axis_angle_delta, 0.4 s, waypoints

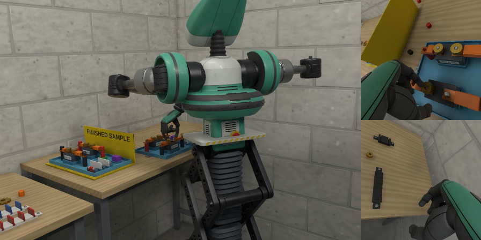R 436 -304 191, 0 0 -100, 100 -1 0, 24, tips 15 20 124, 15 74 126, 7 44 74, -10 40 66, -22 39 59. L 324 100 91, -2 -10 -99, -26 -96 10, 22, tips 15 -21 124, 16 -73 126, 7 -43 74, -10 -40 66, -21 -39 60. Base. Camera -1193 642 502, 91 -36 -20, -37 -93 -3

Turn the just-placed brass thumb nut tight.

right position: 0.0 0.0 0.0; thumb: 0.0 0.0 0.0; index: 0.0 0.0 0.0; middle: 0.0 0.0 0.0; ring: 0.0 0.0 0.0; little: 0.1 0.0 -0.1
left position: -0.1 0.7 -0.8; rotation: 0.01 0.01 -1.00 40.0; gripper: 2.2; thumb: 0.0 0.0 0.0; index: 0.0 0.1 0.0; middle: 0.0 0.0 0.0; ring: 0.0 -0.1 0.0; little: -0.1 0.0 0.0
base: 0.0 0.0 0.0
